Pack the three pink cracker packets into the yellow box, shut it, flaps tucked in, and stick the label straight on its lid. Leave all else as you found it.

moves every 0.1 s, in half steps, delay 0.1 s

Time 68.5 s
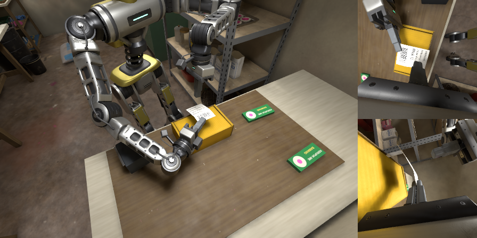C550 R509625350556500583500400500000e422606346 L504611368492598479456515589000e541562443

hold
R500506500488500493500
R500512500473500488500 L500504500
R498514500469502486500 L502528498
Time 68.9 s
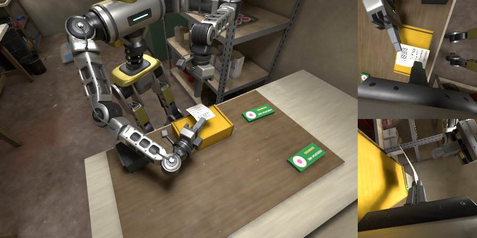C550 R509626350556502583498400504000e422606345 L504611368492598479456515589000e541562443

R498514500469502484500 L502554496
R500514500469500486500 L502572496
R502516498471500486500 L502580496
R504524492475500487500 L502580496
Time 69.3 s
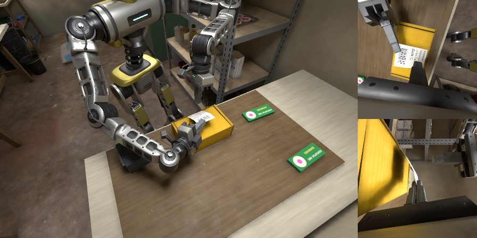C550 R509629350558515580487405527000e418606344 L504621367492598480456515589000e540567443

R505532486479500491500 L504574494
R509536483484500493500 L504562496
R509532485488500495500 L502546498
R504520492 L500534500
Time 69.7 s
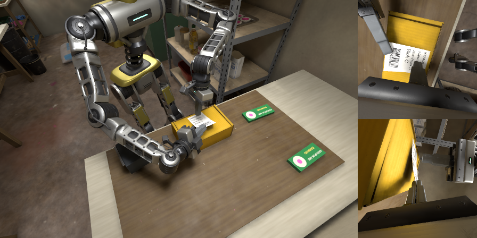C550 R510635347559523577480412542000e419606345 L505638366492598480456515589000e538575443

R502506498498500498500 L500526500
L498514500
hold
L500508500
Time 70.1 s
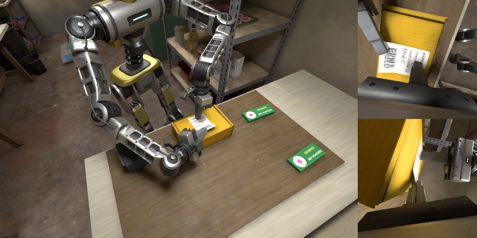C550 R511638347559525577478414545000e421605345 L505643366492598479456516589000e538578443

hold
hold
hold
R502502498
hold
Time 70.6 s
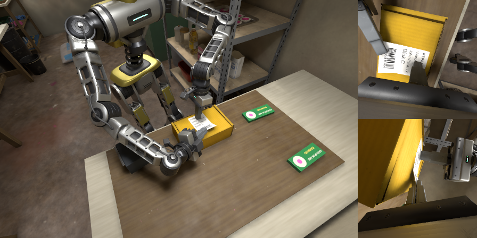C550 R511638347559525577478413545000e421605345 L505643366492598479456516589000e538578443

hold
hold
R502500498500500500513
hold
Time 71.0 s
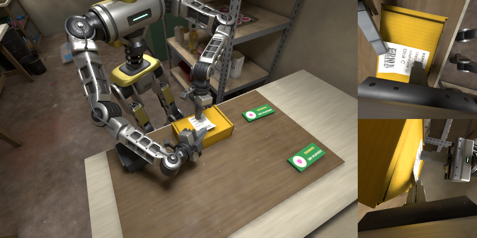C550 R511638347559525577478413545000e422605345 L505643366492598479456516589000e538578443

hold
hold
R507492488
R514478469
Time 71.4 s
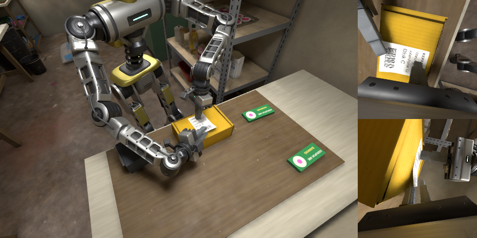C550 R511638346559525577478413545013e422605345 L505643366492598479456516589000e538578443

R513464455
R505454452
R489448449 L500500498
R473444447 L502488496
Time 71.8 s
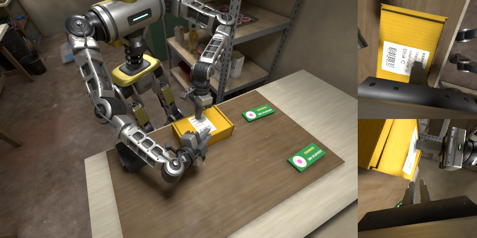C550 R513630338559525577478413545013e429598342 L505643366492598479456516589000e538578443

R467450456 L511484477500498500500
R474460469 L523490453
R485476481 L523502453
R493490490 L511514475
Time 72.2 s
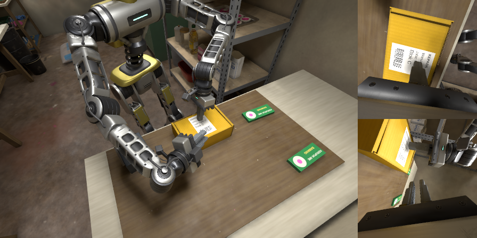C550 R507619328559525577478413545013e426593338 L507640361493598480456515588000e536577439

L502518494
hold
hold
hold
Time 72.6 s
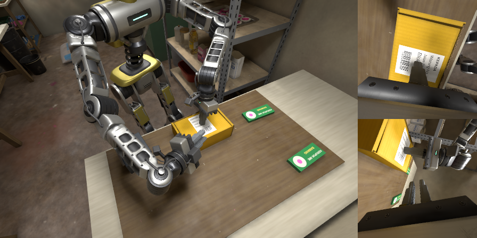C550 R506618327559525577478413545013e425592337 L509642357492598479456515588000e533578437

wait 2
L502500498
L504490496
L511484477
L521488453
